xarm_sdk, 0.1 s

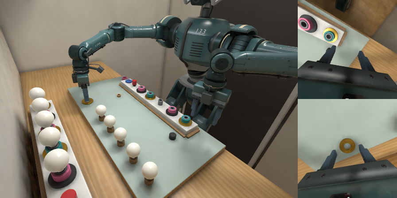R 600 -189 884, 0 0 -100, 26 96 0, 70. L 331 298 949, 0 0 -100, -26 97 0, 70. Base. Camera 775 523 1287, -54 -66 -52, -80 60 5
right.set_servo_cartesian([600.2, -189.4, 883.7, -179.8, -0.1, 164.7])
right.set_gripper_position(538)
left.set_servo_cartesian([331.2, 298.4, 948.6, 179.8, 0.0, -165.0])
left.set_gripper_position(540)
base.move(0.0, 0.0, 0.0)

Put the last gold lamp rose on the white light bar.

right.set_servo_cartesian([600.2, -189.4, 868.7, -179.8, -0.1, 164.7])
left.set_servo_cartesian([331.4, 298.4, 948.4, 179.8, 0.0, -165.0])
base.move(-0.2, 0.0, 0.0)
